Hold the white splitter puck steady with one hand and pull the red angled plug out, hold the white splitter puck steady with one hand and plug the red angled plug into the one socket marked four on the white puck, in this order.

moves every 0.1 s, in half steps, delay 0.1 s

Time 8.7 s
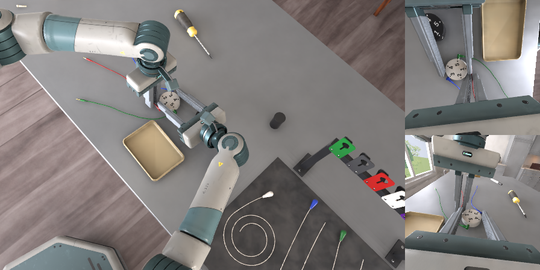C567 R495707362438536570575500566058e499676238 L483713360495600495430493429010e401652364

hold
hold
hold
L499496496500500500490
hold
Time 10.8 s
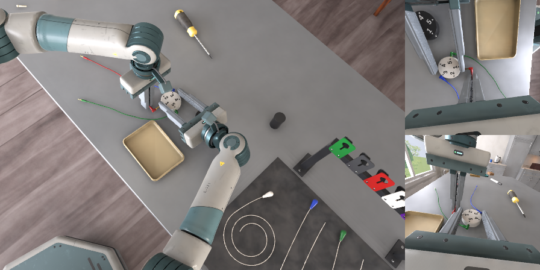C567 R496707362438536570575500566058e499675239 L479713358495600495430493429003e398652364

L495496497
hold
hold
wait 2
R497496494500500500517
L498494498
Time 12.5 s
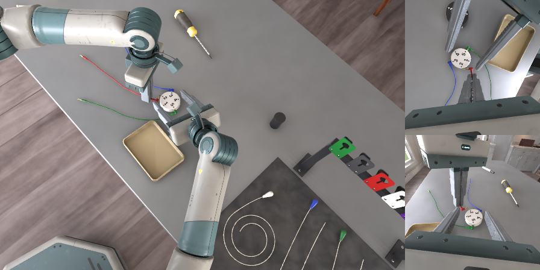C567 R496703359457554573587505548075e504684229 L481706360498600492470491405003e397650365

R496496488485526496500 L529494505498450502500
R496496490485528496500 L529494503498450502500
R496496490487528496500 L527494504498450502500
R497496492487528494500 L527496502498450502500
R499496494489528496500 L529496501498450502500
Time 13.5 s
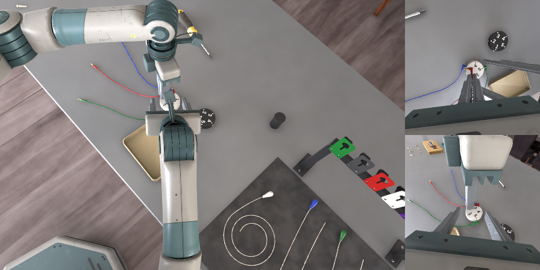C567 R495703357491569572600504509075e504686228 L492705362501599487541488410003e407651362

R500496498495532497500e508478511 L526496498497450505500
R502496498497532496500e512474510 L526496496497450505500
R502496498499532496500e512472510 L526496496495450505500
R502498498501532494500e508472513 L526498496495450505500
R502498498501532494500e507470515 L526498496495450505500
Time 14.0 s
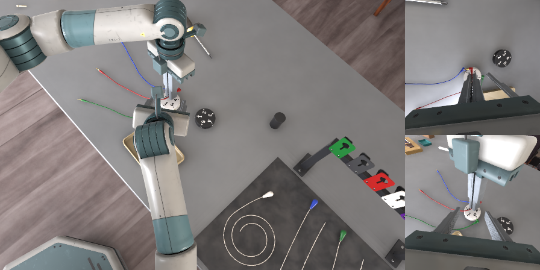C567 R496702357509571570599501486075e505682230 L498705362502599484571487431003e412652361

R500496498503530495500e503472520 L526498496495450505500
R500498500503530495500e501470520 L527496494495450505500
R500498502505530495500e498470523 L527496494495450505500
R500500502505530495500e494468525 L529496491495450505500
R501500504507530495500e492468528 L529498489495450507500
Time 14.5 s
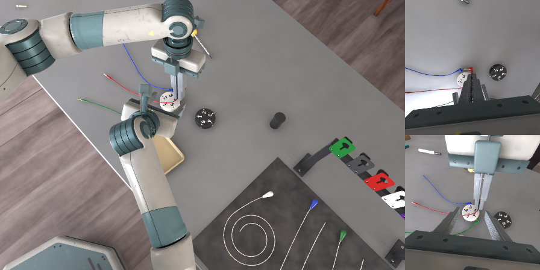C567 R496703357527568568593498464075e506677233 L504705362505598481591488461003e417652359

R499500506509530494500e488470528 L528500487495452507500
R499500508511530494500e485468531 L526500486493452507500
R501502508511528494500e481468533 L526502484493452505500
R502502510511528494500e481458535 L523506482493450505500
R506504511511526494500e481454535 L521512480493452507500
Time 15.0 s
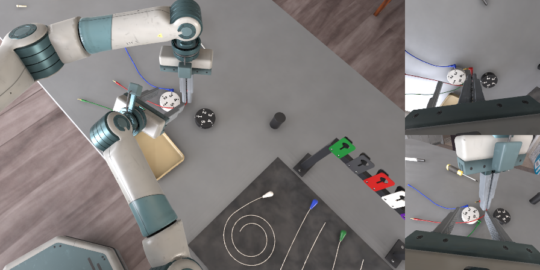C567 R496703359544562565584498445075e503670239 L510706360507597478600492496003e422653356

R510504513511524494500e480452538 L517516479493456507500
R510504513509518494500e481462530 L511516482495466505500
R510502509508514497500e483474523 L506512485496476503500
Re490486512 L502506489498486500500
L499500494498492500500
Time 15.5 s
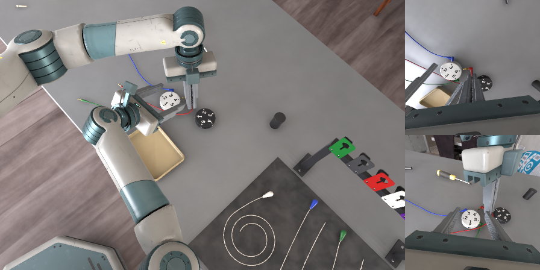C567 R498705362555556562575499434075e500662245 L512709357509597477598496521003e423656355

L499498496
hold
R500498498
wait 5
R497500496
hold
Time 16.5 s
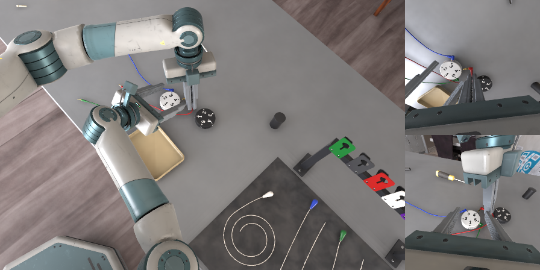C567 R498705362556556561574500433075e500661246 L512709356510597476597496524003e423656355

hold
R500498498
hold
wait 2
R498506498 L497502494
R498514498e494502503 L497508492
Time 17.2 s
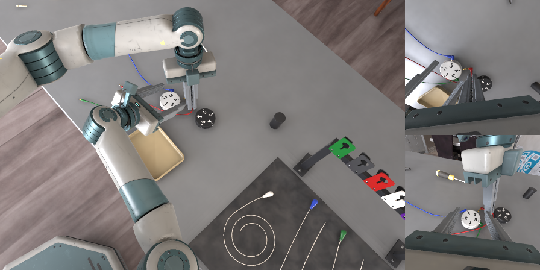C567 R498705362556556561574500433075e499661246 L512709356510597476597496524003e423656355

R498520498e493502505
R498518498e494502503 L497504496
Re494502503
hold
hold
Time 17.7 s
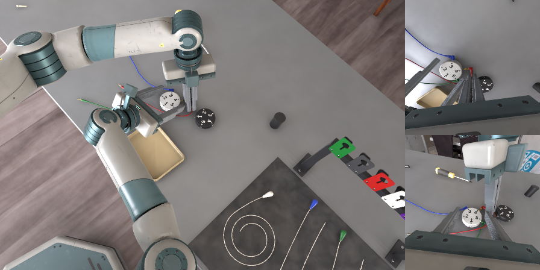C567 R498709363556556561574500433075e499662246 L512711356510597476597496524003e422657355

hold
R500498498500500500469
hold
hold
hold
hold
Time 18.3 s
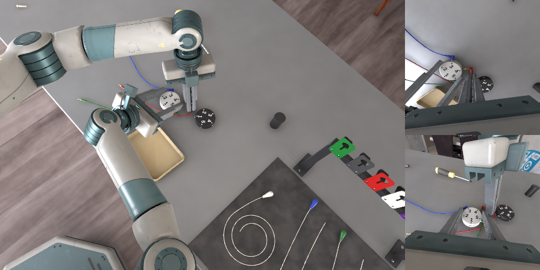C567 R498709363556556561574500433059e498662246 L512711356510597476597496524003e422657355

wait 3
L497498496501500496500
L493498497503500493500
L491498497501498494500
L489498498499496496500
Re498496502 L489500498500494500500
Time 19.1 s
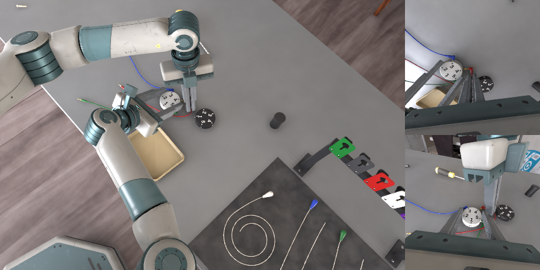C567 R498709363556556561574500433059e498662246 L512711356513597477597493525003e420658356

R501498496e502488502 L491500497500492502500
Re503484504 L491500497500490502500
R505496495e505478505 L490500500499488504500
Re505478503 L488500500
R509496494e505480503 L488500500500494502500
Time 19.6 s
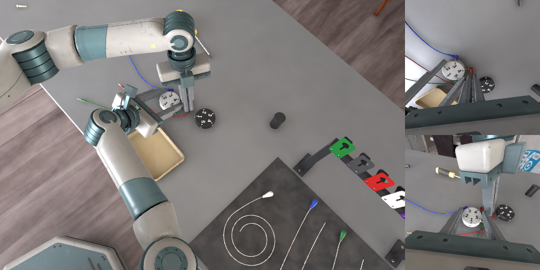C567 R497709363555556562574500433059e499659246 L510711356514596477595493530003e418659357

Re503484504 L488500500
L490500500500498502500
hold
hold
hold
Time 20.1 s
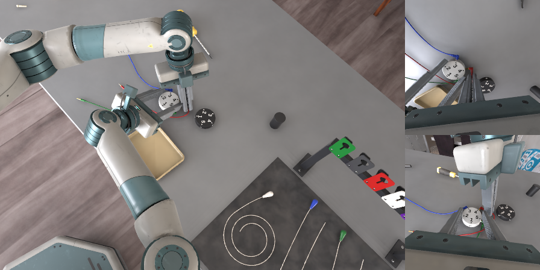C567 R497709363554557562575501434059e500656247 L510711356515596477594493532003e417659357

hold
hold
Re498492502
L490502502
L490502500500502502500
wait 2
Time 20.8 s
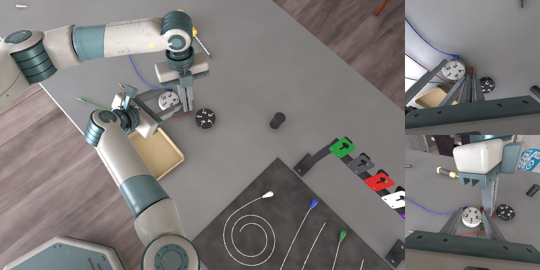C567 R497709363554557562575501434059e500655247 L510711356515596477594493532003e417659357

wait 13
L490504500
hold
R514498498
L490504500501500504500
hold
hold
hold
hold
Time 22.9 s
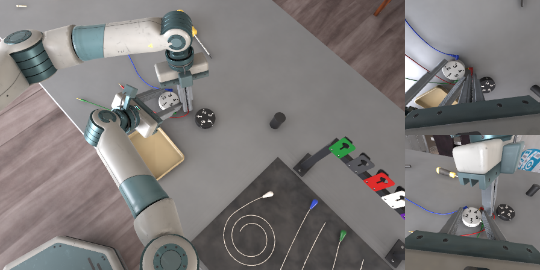C567 R497709363555557562575501433059e500655247 L509711356515596477595493531003e417659357

hold
R506496497500500498500 L496500499500500502500
R502496498 L497498496
R500496498 L499496496500500500500
R500496498500500500510
R500496498502500500505
hold
R501496494507502493500e496500503
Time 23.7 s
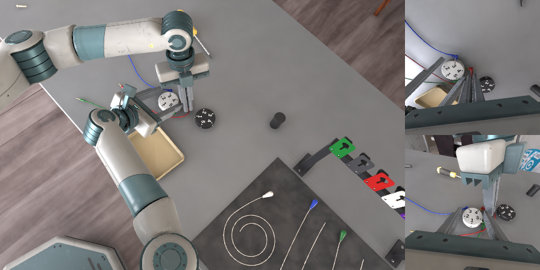C567 R497709363555557562575501433063e500655247 L510711356515596477595493531003e417659357

R499496494512504486500e489496508 L498498498
R497494492517506481500e484484515
R495494493519506481500e479474520
R495494493514504486500e483476517
hold
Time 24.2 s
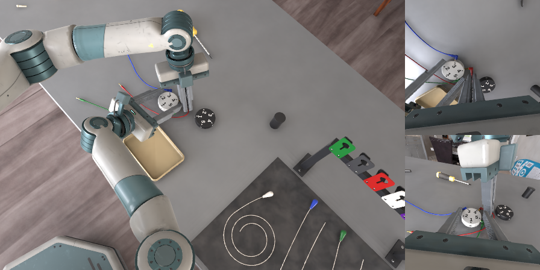C567 R496709362561546565573500431064e498653249 L510711356514596477595493531003e417659357

hold
hold
hold
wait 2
R496498499
R496498499500500502500
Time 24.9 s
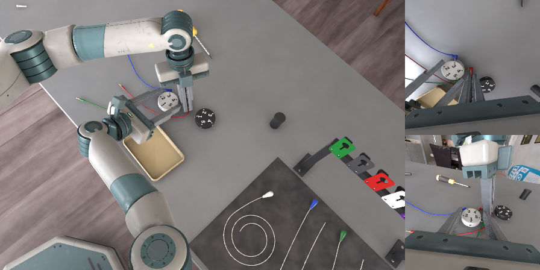C567 R496708362563542565572500431064e497651250 L510711356514596477595493531003e417659357

R495498497
hold
R497498496
hold
R500498498500500500481
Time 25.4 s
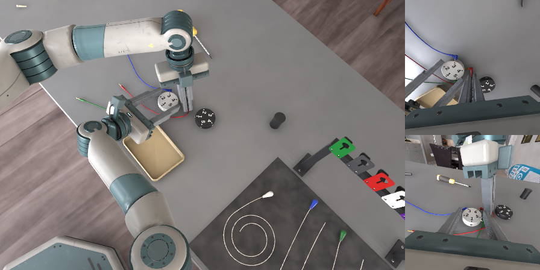C567 R496708362563542565572500431064e497651250 L510711356514596477595493531003e417659357

hold
hold
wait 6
L495498497
R501496496 L493498497500500502500
R503496495 L491500497500498502500
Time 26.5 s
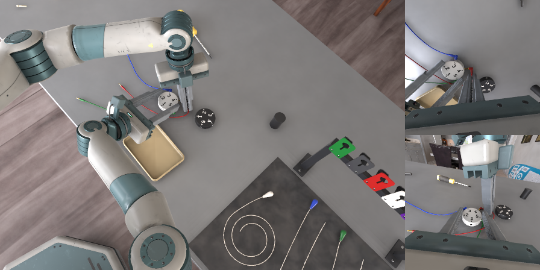C567 R496708362563543565572500431059e497651250 L509711356515596477595493531003e417659357

R505496495 L489500498500494502500
R509496494 L488500500
R511496494 L488502500
hold
hold
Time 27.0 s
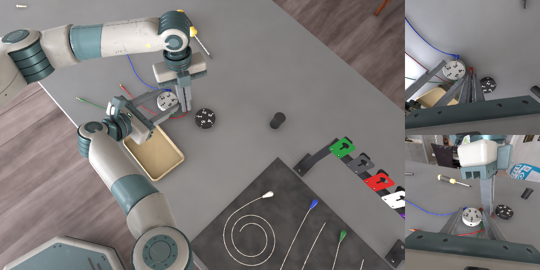C567 R495708362561543566573501432059e498651250 L508711356515596477594493533003e415659357

hold
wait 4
R503496495 L496498499
R500498498 L500498498500500500500
hold
L500496498500500500510
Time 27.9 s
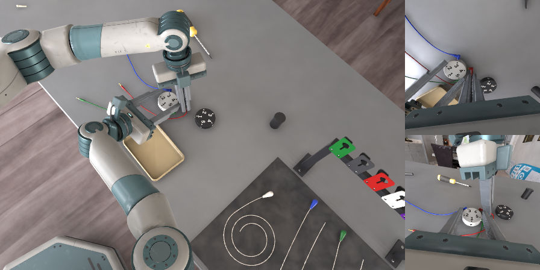C567 R496708362562543566573501432059e498651250 L508711356515596477594493533003e415659357

L499496496502500500507
L499496496
hold
hold
L498486500
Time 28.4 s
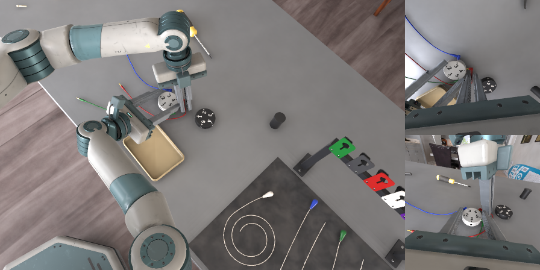C567 R496708362563542565572500431059e497651250 L508711356515596477594493533009e415659357

L501478504500502500500
L512480512501508504500
L525492518503514508500
L528504524506518511500
L519514527506518511500
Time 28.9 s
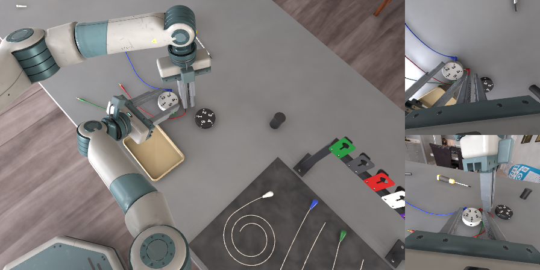C567 R496708362563543565572500431059e497651250 L511709358512597477596495528010e419657357

L508516525506516509500
L497516519505512507500
L489510510
R500498498 L484504503
R504498497 L483500497
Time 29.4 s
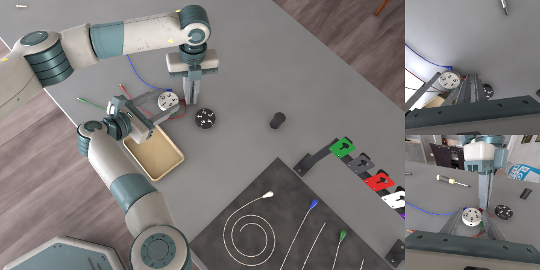C567 R496708362563543565572500431059e497651250 L512712363504598479598500519010e427654353

R510498496 L483498495
R518498497 L483500495
R522498498 L481500495
R526500498 L481500495
R528500497 L479500495
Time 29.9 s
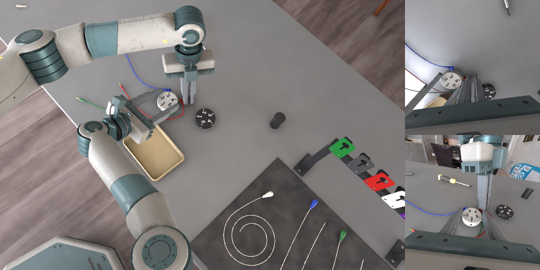C567 R495708362561543566573501432059e498651250 L510712362505598480598498519007e424655355

L481502495
R522498496 L485502496
R512498496 L493500497
R503498495 L502500500
R501496496 L508498501
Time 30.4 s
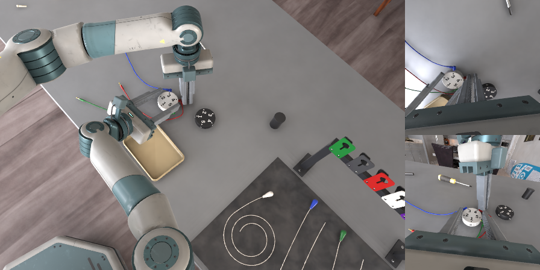C567 R496708362561543566573501432059e498651249 L509712362506598480598498519008e423655355

R499496496 L512496502
L512494500
hold
hold
hold
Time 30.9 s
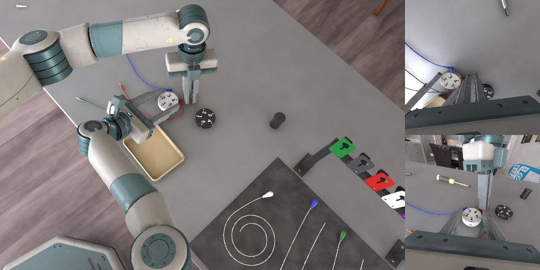C567 R496708362563543565572500431059e497651250 L511712363504598480598500519010e427654354

hold
R499498496500500500510
R499498496500500500507
hold
hold
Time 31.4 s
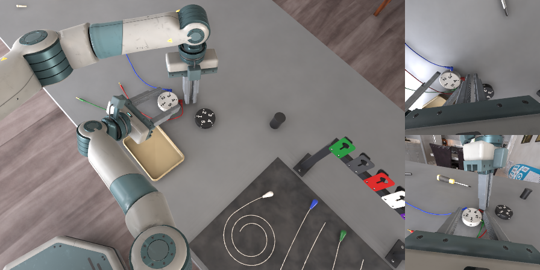C567 R496708362563543565572500431066e497651250 L511712363504598480598500519010e427654354

R500494498 L500494498
R500480498 L500480498
R499464496 L498464498
R496458488 L494460499
R494460477500500500510 L488460502500500500520
R490456461 L479456509
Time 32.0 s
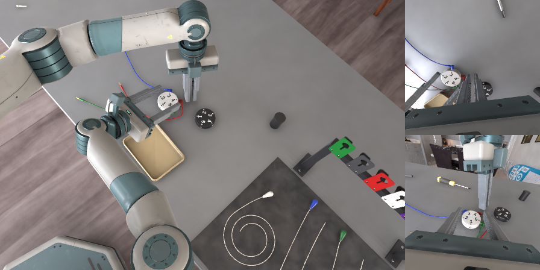C567 R496704361563543565572500431066e498649250 L511708363504598480598500519010e427652354

R487446447e534464484 L470446515500500500540
R483434434e541454479 L461434521500500500540
R482428424e544452474 L457426521500500500526
R480428424e539454477 L459426521e473460519
R482432430 L460432519e471454519
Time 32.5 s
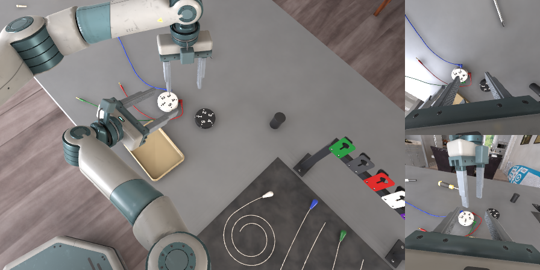C567 R493693351562543566573500431076e506641246 L505697367504598480598500519076e422647358

R487448443 L470448513e478460514
R492462461 L477462510
R494480477
L494490501
hold
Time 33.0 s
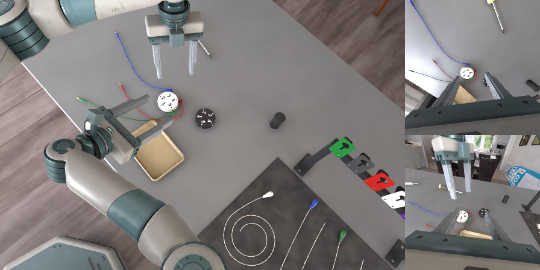C567 R490684341562543566572500431076e511634243 L500687370504598480598500519076e417640361

hold
hold
hold
hold
hold
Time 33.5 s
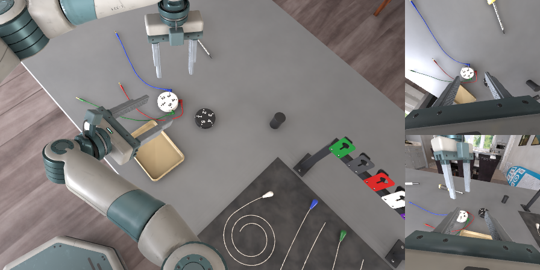C567 R490683340562543565572500431076e511634243 L500687370504598480598500519076e417640361

hold
hold
hold
hold
hold
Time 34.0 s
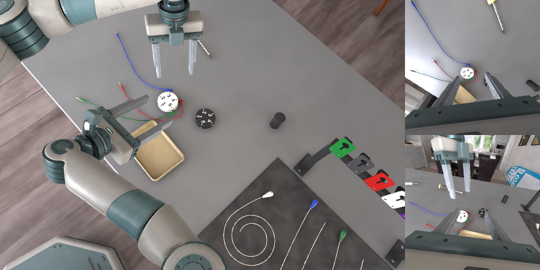C567 R490683340562543565572500431076e511634243 L500687370504598480598500519076e417640361

done
